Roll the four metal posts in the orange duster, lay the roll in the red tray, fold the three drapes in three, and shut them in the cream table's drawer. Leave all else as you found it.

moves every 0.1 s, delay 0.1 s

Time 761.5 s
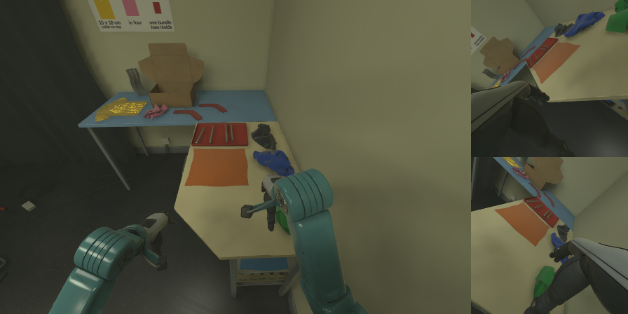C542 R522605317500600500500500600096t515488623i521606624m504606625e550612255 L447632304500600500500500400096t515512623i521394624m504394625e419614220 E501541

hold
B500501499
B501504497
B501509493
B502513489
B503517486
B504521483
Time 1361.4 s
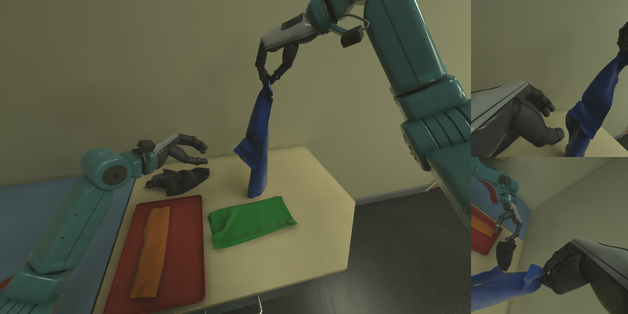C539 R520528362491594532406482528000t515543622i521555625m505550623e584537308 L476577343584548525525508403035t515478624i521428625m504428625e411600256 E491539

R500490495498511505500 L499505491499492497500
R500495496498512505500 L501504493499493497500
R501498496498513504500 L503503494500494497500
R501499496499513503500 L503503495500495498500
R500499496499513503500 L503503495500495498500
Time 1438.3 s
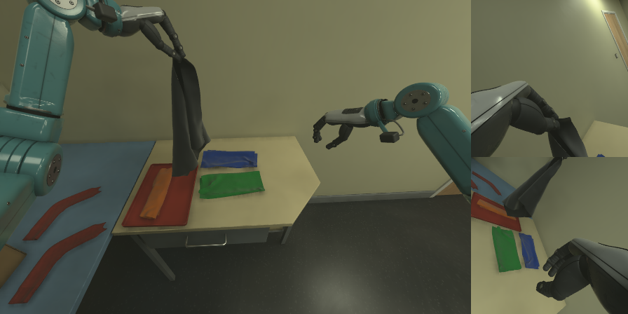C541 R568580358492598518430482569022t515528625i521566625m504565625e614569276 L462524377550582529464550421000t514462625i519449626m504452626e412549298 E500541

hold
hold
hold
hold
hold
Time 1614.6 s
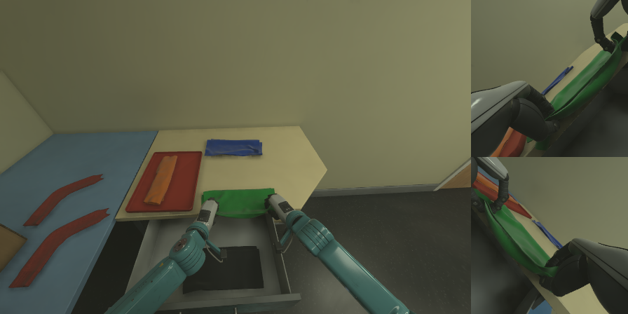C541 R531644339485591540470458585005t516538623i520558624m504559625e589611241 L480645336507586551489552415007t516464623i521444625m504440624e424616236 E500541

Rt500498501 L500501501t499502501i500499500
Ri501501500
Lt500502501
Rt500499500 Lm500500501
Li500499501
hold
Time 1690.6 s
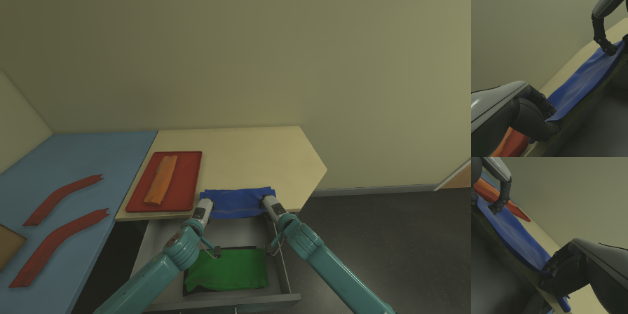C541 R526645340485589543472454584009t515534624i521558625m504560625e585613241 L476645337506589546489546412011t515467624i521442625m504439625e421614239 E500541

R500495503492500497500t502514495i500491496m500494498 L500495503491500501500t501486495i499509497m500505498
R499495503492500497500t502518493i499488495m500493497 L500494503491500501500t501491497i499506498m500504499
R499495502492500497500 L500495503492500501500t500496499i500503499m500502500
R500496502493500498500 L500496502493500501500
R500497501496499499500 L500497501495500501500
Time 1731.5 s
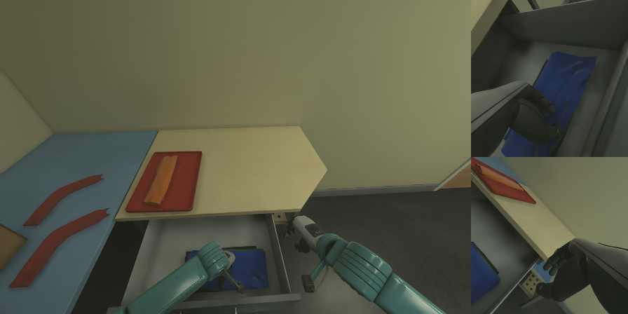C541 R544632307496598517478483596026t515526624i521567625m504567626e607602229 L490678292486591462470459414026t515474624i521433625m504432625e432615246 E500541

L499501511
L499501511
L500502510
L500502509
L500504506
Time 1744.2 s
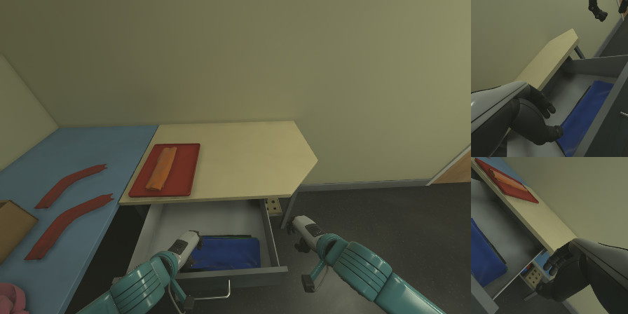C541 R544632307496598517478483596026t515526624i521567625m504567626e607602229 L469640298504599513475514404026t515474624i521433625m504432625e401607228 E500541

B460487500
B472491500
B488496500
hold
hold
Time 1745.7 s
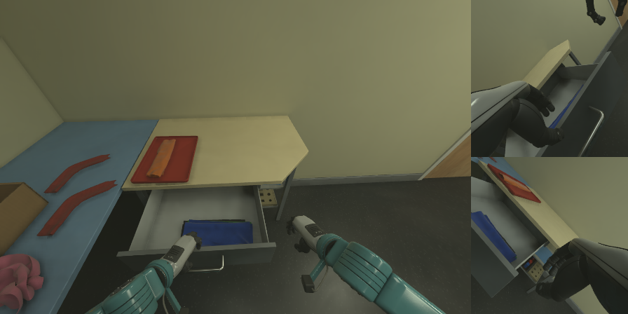C541 R544632307496598517478483596026t515526624i521567625m504567626e607602229 L467641297508596528473529408036t515478624i521428625m504427625e396603220 E500541

L494505495512502496500
L494505495512503496500
L494505494512502496500
L494505494512502496500
L496505495513501496500
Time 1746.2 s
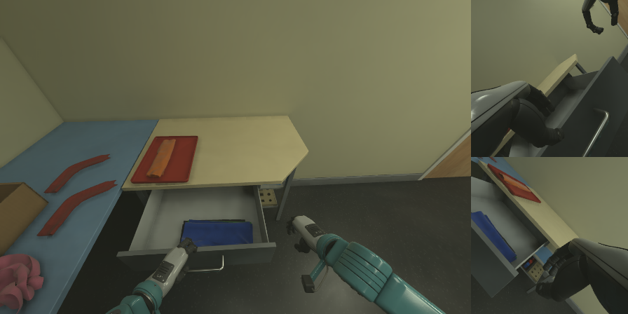C541 R544632307496598517478483596026t515526624i521567625m504567626e607602229 L465643295516587546472549417036t515479624i521428625m504427625e395599206 E500541

L497506495512500496500e526502462
L498506494510499497500e534504462
L498507495508498498500e534503468
L498508495507497498500e524502480
L499508495509497497500e499500501
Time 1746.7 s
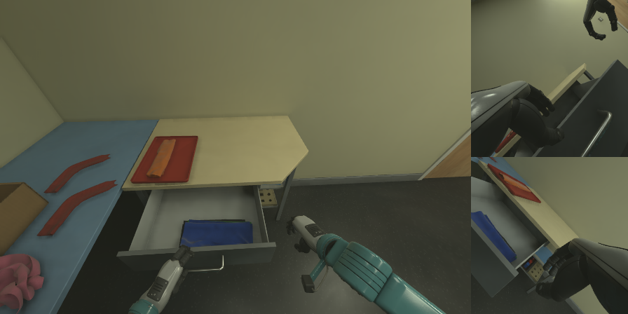C541 R544632307496598517478483596026t515526624i521567625m504567626e607602229 L464646292519577561477564426036t515479624i521428625m504427625e410600190 E500541

L499508494511497497500
L499507494513498496500
L499508494512498496500
L500508494512498497500
L500508494511497497500
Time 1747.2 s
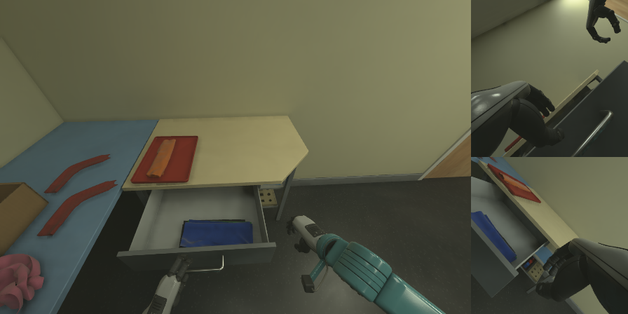C541 R544632307496598517478483596026t515526624i521567625m504567626e607602229 L463650290520561577484579441036t515479624i521428625m504427625e404602198 E500541

L500506495508498497500
L500504497505499498500
hold
L500501500501500500500
hold
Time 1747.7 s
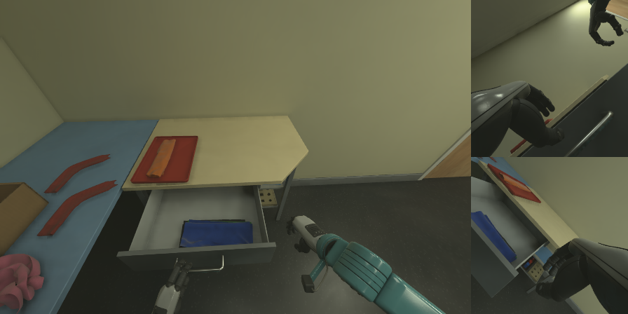C541 R544632307496598517478483596026t515526624i521567625m504567626e607602229 L463652288520553582488585449036t515479624i521428625m504427625e405604201 E500541

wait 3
L499501500
L498501501
L499500501
hold
hold
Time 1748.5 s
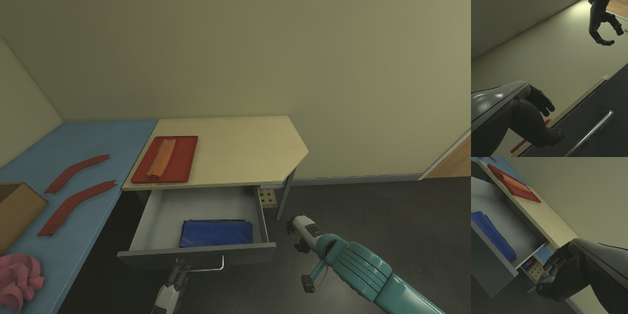C541 R544632307496598517478483596026t515526624i521567625m504567626e607602229 L463652289520553582488585449036t515479624i521428625m504427625e405604201 E500541

hold
R500504500e496507496 L500504500e493503510
R500512500e490519492 L500512500e486510521
R500521500e487528490 L500521500e486517524
R500525501e487531490 L500526500499500501500e490521521
R500526500500500500500e487530490 L500526500e493522518
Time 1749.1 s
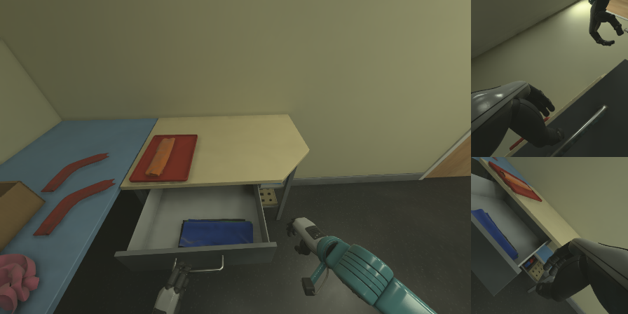C541 R544633305496599517478483596026t515526624i521567625m504567626e603605222 L463653286520553582488585448036t515479624i521428625m504427625e400603207 E500541

R500523499e487528491 L500523500500500500500e495521515
R500516500e488527493 L499517500e494519512
R500507500e489519494 Le494511509
Re492508496
hold
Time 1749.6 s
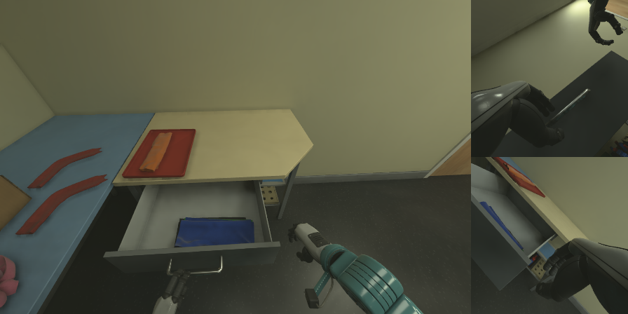C541 R544632301496599517478483596026t515526624i521567625m504567626e597607215 L463651283520553582488585448036t515479624i521428625m504427625e397602209 E500541

hold
hold
L502501502501498500500
L503502504501496500500
L505502506501494500500
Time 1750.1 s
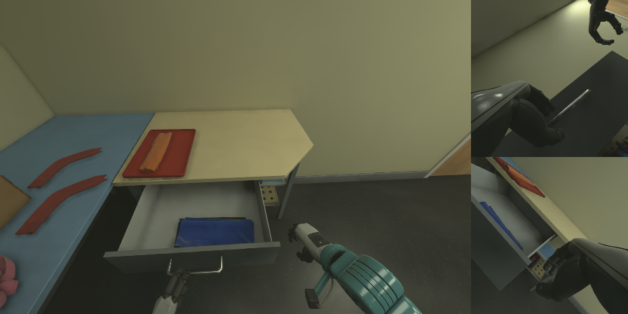C541 R544632301496599517478483596026t515526624i521567625m504567626e597608215 L463652284518553583489585449036t515479624i521428625m504427625e399603209 E500541

L506503508501493500500
L506504508501492500500
L506503509501492500500
L506503509501492500500
L506503508501493500500
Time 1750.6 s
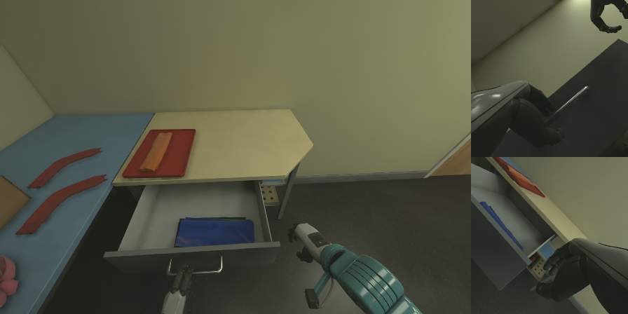C541 R544632301496599517478483596026t515526624i521567625m504567626e597608215 L466653288507551586496586449036t515479624i521428625m504427625e409609209 E500541

L505503506501494500500
L504502505501496500500
hold
L500500501500499500500
L500500500
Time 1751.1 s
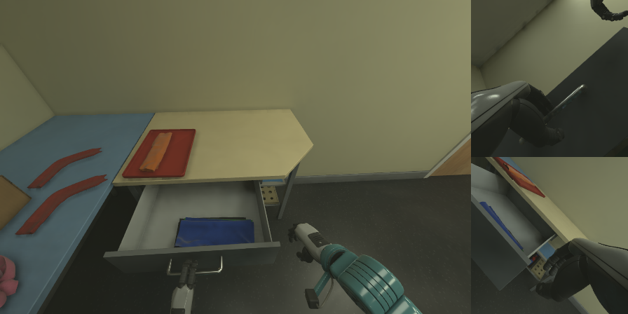C541 R544632301496599517478483596026t515526624i521567625m504567626e597608215 L467654290500550587500587450036t515479624i521428625m504427625e414611209 E500541

hold
hold
hold
Lt500495500i500504500m500505500
hold
Li500504500m500505500
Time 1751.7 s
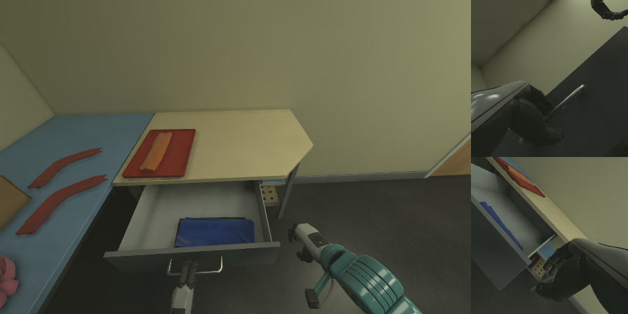C541 R544632301496599517478483596026t515526624i521567625m504567626e597608215 L467654290500550587500587450028t515475624i521431625m504432626e414611209 E500541

Lt500496500i500504500m500506500
Lt500497500i500504500m500505500
Lt500497500i500504500m500506500
Lt500496500i500504500m500506499
Lt500496500i500504500m500506500
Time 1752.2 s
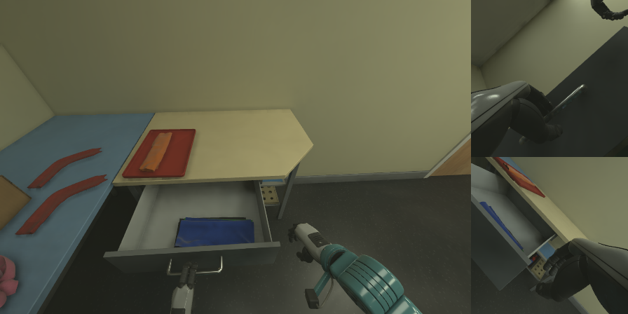C541 R544632301496599517478483596026t515526624i521567625m504567626e597608215 L467654290500550587500587450017t515470624i521437625m504440625e414611209 E500541

Lt500496500i500504500m500505500
Lt500496500i500504500m500505500
Lt500496500i500504500m500505500
Lt500496500i500504500m500505500
Lt500496500i500504500m500505500
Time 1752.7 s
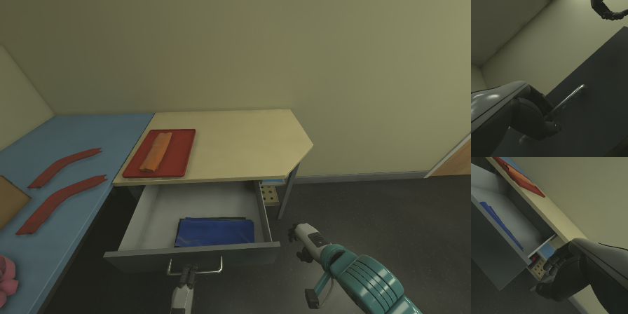C541 R544632301496599517478483596026t515526624i521567625m504567626e597608215 L467654290500550587500587450005t516465624i521442625m504447626e414611209 E500541

Lt500496500i500505500m500503500
Lt499496500i500505500
Lt499496500i500505500
Lt500496500i500500499
L500501500t501497499i499504498m500502499
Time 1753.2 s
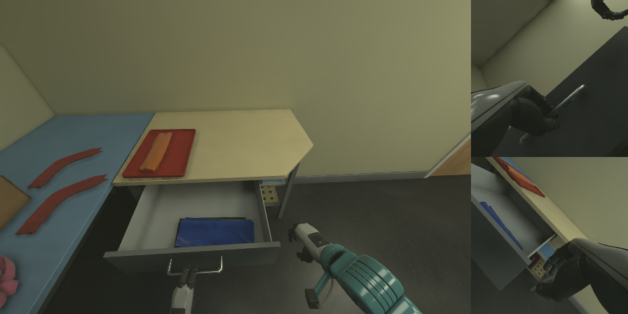C541 R544632301496599517478483596026t515526624i521567625m504567626e597608215 L467654290500550587500587450000t515460625i521445626m504449626e414611209 E500541

Lt502484494i499512495m500506497
Lt503473486i498521491m501510494
Lt504469482i498523488m501511493
Lt504471483
Lt503471484i497523488m500509495
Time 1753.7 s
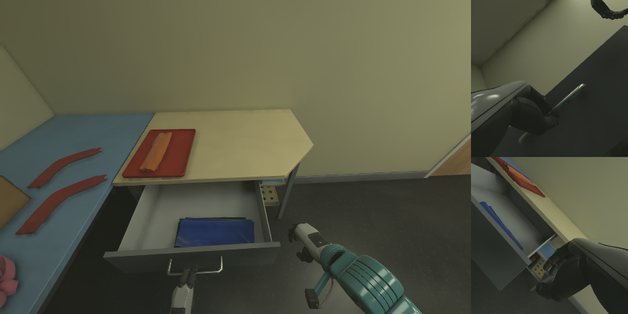C541 R544632301496599517478483596026t515526624i521567625m504567626e597608215 L467655291500550587500587450000t515455622i521448625m504455622e414611209 E500541

L500499501
L500499502
L500499504
L500499506
L499498507t505471484i497521489
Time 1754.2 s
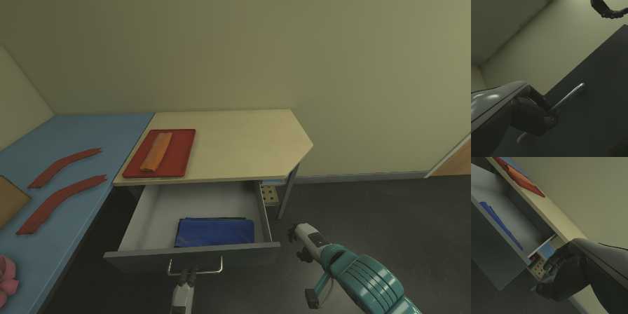C541 R544632301496599517478483596026t515526624i521567625m504567626e597608215 L467655292500550587500587450000t515455622i522450624m504456622e414611210 E500541

L499498508
L499498510i497520490
L499498510
L499498510t505471484
L499498511
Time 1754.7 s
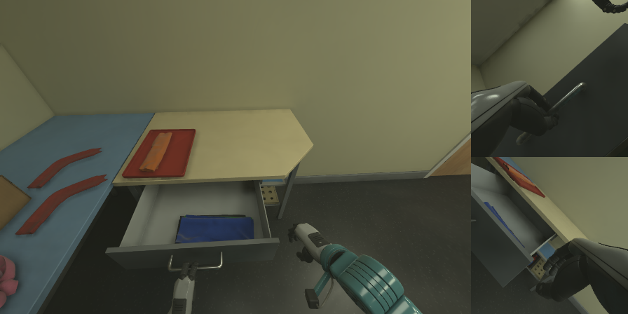C541 R544632301496599517478483596026t515526624i521567625m504567626e597608215 L467655296500550587500587450000t515455622i522450625m504457622e415612212 E500541

L499498513
L499498514
L499498516
L499498518
L499498520
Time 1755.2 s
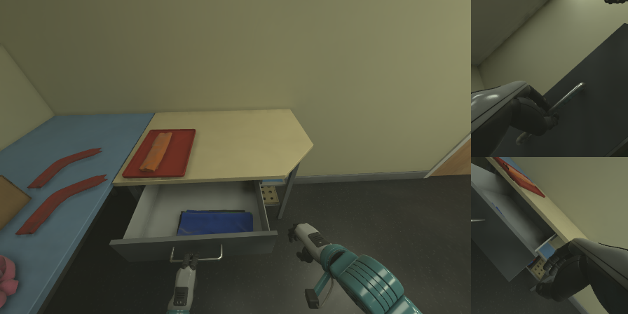C541 R544632301496599517478483596026t515526624i521567625m504567626e597608216 L467655303500550587500587450000t515455622i522450625m504457622e415613216 E500541

L499498520
L499498521
L499498521t505470483
L499498521
L499498521
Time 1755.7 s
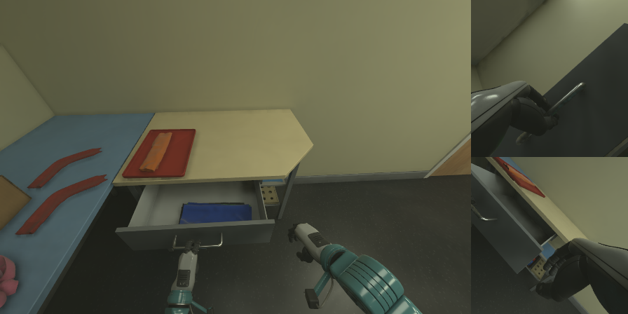C541 R544632301496599517478483596026t515526624i521567625m504567626e597608215 L466655314500550587500587450000t515455622i522450625m504457622e417614222 E500541

L498498521
L499498521
L499498521
L499498521
L499498521
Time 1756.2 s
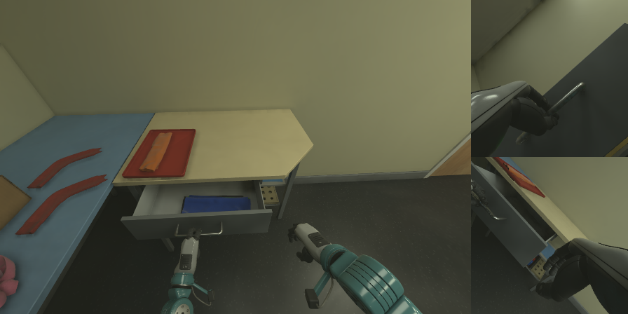C541 R544632301496599517478483596026t515526624i521567625m504567626e597608215 L465655323500550587500587450000t515455622i522449625m504457622e419615229 E500541

L499498521
L499498521
L499498521
L499498521
L499498521
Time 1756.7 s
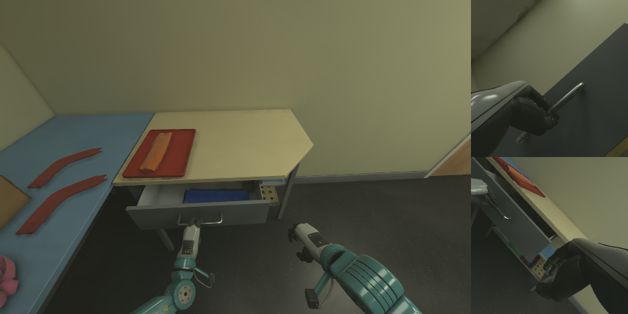C541 R544632301496599517478483596026t515526624i521567625m504567626e597608215 L465655334500550587500587450000t515455622i522449625m504457622e421615236 E500541

L499498521
L499498521
L499497521
L499497521
L499498520t506470483
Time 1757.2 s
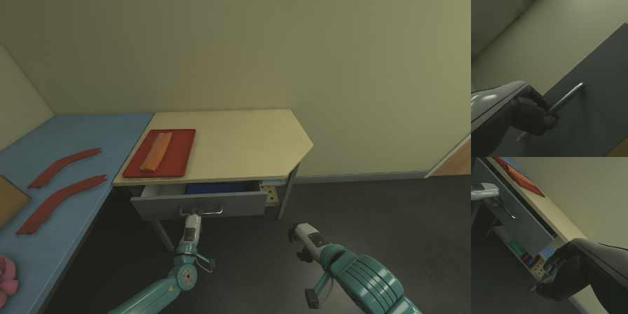C541 R544632301496599517478483596026t515526624i521567625m504567626e597608215 L464655344500550587500587450000t515455622i522449625m504457622e424614243 E500541

L499498518
L499497515
L499497513
L500498510
L500498507
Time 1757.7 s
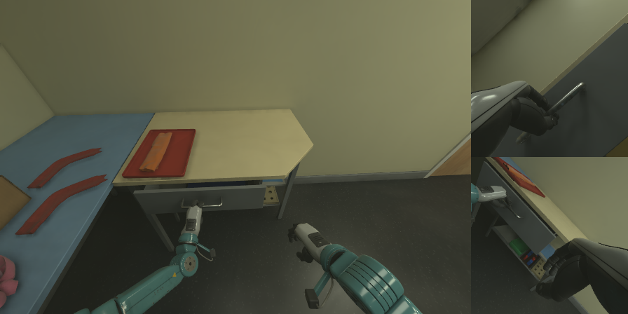C541 R544632301496599517478483596026t515526624i521567625m504567626e597608215 L463655351500550587500587450000t515455622i522449625m504457622e426613249 E500541

L500498504
hold
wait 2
L500498502i497520490
L500497503
L500497504
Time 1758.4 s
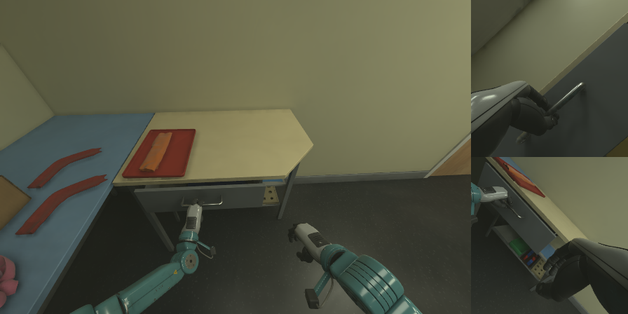C541 R544632301496599517478483596026t515526624i521567625m504567626e597608215 L463655352500550587500587450000t515455622i522449625m504457622e427613250 E500541

L500497505
L500497505
L500497505
L500497505
L500497505500501500500
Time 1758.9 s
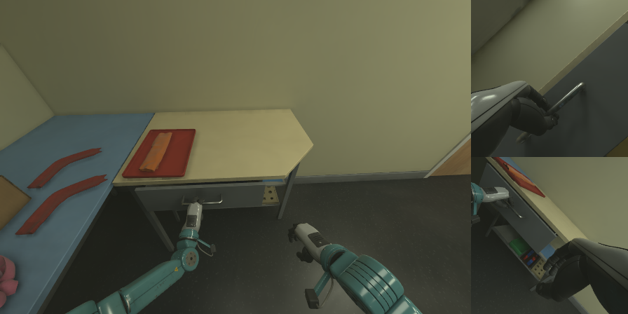C541 R544632301496599517478483596026t515526624i521567625m504567626e597608215 L463655353500550587500587450000t515455622i522449625m504457622e428612252 E500541

L500497505
L500497505
L500497505
L500497505
L500497505
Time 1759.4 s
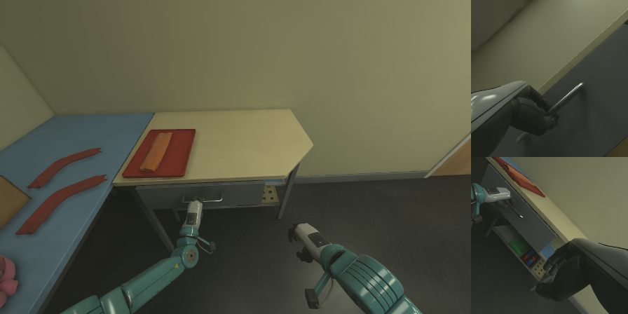C541 R544632301496599517478483596026t515526624i521567625m504567626e597608215 L463655356501550587499587450000t515455622i522449625m504457622e428611253 E500541

L500496505
L500496505
L500496506
L500496506
L500496505t506469482
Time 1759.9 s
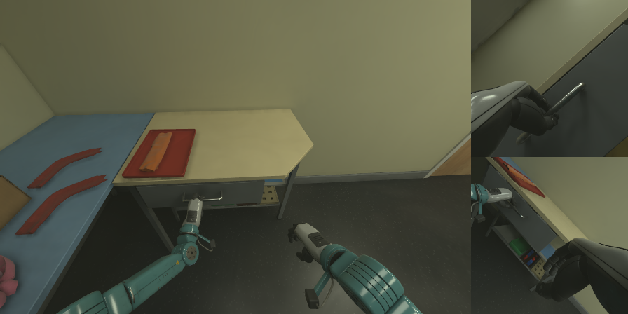C541 R544632301496599517478483596026t515526624i521567625m504567626e597608215 L463655358501550587499587450000t515455622i522449625m504457622e429611255 E500541

L501496505
L501496505
L500496506
L500496506499500500500
L500496505
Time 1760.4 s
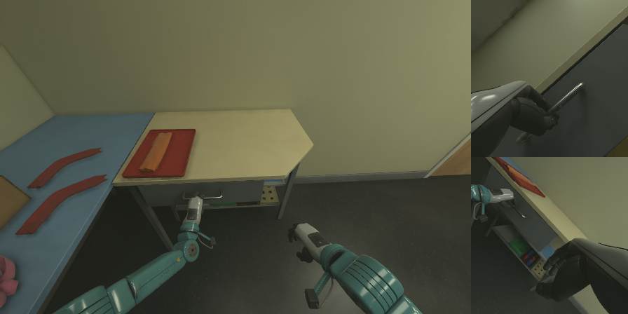C541 R544632301496599517478483596026t515526624i521567625m504567626e597608215 L463655360501550587499587450000t515455622i522449625m504457622e430610257 E500541

L500496505
L501496505
L500495507
L500495508i498519490
L500500500
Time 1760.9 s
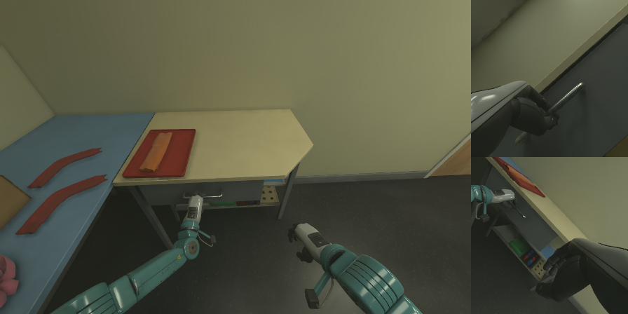C541 R544632301496599517478483596026t515526624i521567625m504567626e597608215 L463655361501551586499586449000t515455622i522450625m504457622e431610258 E500541

Li498519490
Lt505472484i498522488
Li498523488
Lt505472485
hold
Lt504476487i497519490m501505497
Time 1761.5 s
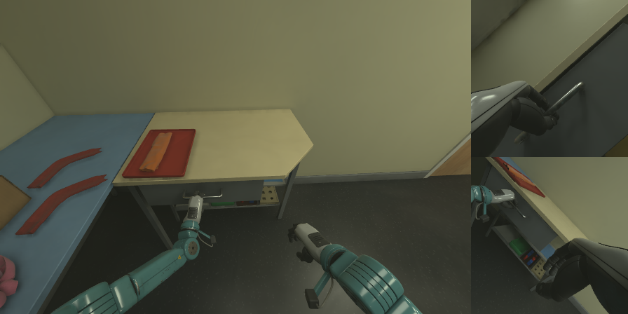C541 R544632301496599517478483596026t515526624i521567625m504567626e597608215 L463655361501550586499586450000t514454622i522450625m504457622e431610258 E500541

Lt502489496i499508497m501502499
Lt499500500i500499500m499500500
Lt498501500m498499500
Lt499501499i499499499m499498499
Lt499501499i500499499m499497500
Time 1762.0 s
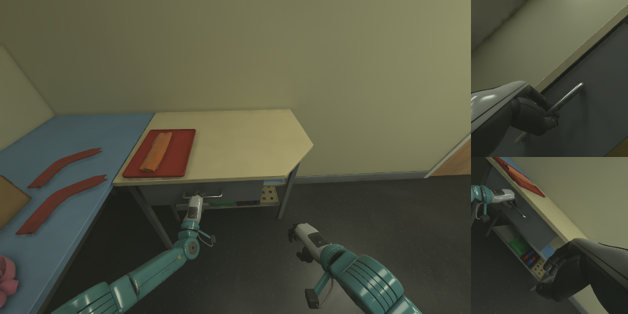C541 R544632301496599517478483596026t515526624i521567625m504567626e597608215 L463655361501550586499586450000t515456622i522447625m504456621e431610258 E500541

Lt499504500i500496500m499494501
Lt499515501i500491500m498484503
L500500499t499525502i500486500m499480503
Lt500524501i499482500m500477502
Lt501516501i499484500m501483501
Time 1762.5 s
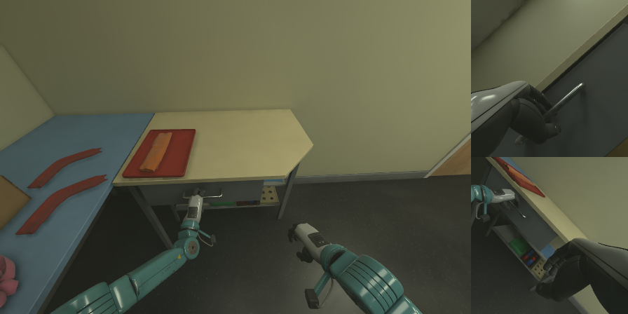C541 R544632301496599517478483596026t515526624i521567625m504567626e597608215 L463655361501550586499586450027t514477624i522433625m502436624e431610258 E500541

Lt501506501m502487501
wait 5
L500500500m500498501
hold
L500500499m500497501
L500499499m500497500
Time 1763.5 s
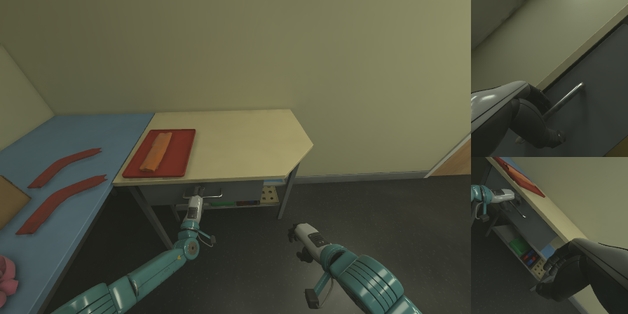C541 R544632301496599517478483596026t515526624i521567625m504567626e597608215 L463655361501550586499586450045t515483625i521423625m504424626e431610258 E500541

L500499499
L500500498
Lm500501500
L500499498
hold
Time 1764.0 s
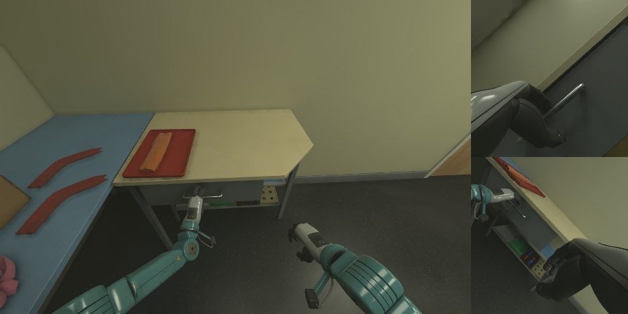C541 R544632301496599517478483596026t515526624i521567625m504567626e597608215 L463655360501551586499586449045t515483625i521423625m504422625e430610257 E500541

L500500499
L501500499
L501499498
hold
L500498498
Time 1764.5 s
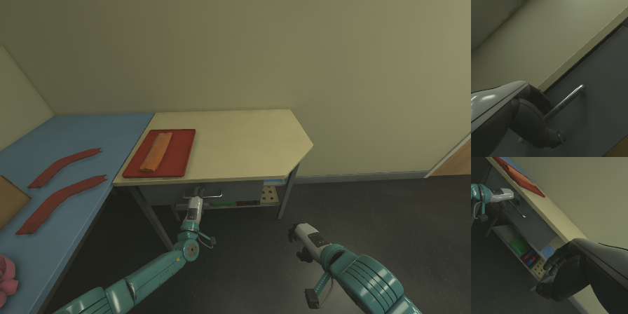C541 R544632301496599517478483596026t515526624i521567625m504567626e597608215 L463654359501551586499586449045t515483625i521423625m504423625e429611256 E500541

L500497496
L500496495
L500496494
L500495494
L499496492
